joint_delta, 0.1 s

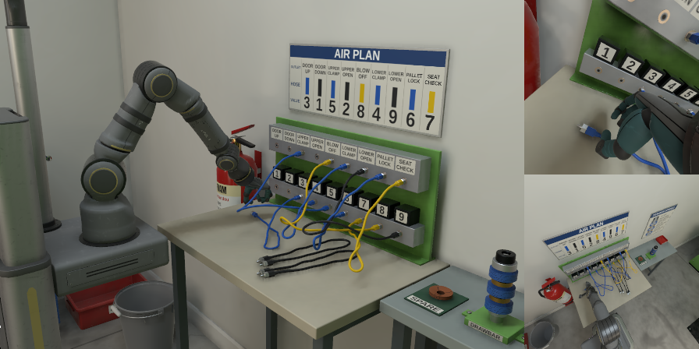R joints 23 24 20 120 39 -4 -23, 528 2 898, 10 27 -96, 94 -33 0, 13, tips 14 21 90, 14 58 92, 5 36 63. Torso joints 553. Base. Camera -356 -1190 1426, 58 77 -28, 80 -60 0

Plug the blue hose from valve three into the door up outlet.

R520519523496485489499501t500499500i500500500m500500500 B500500500
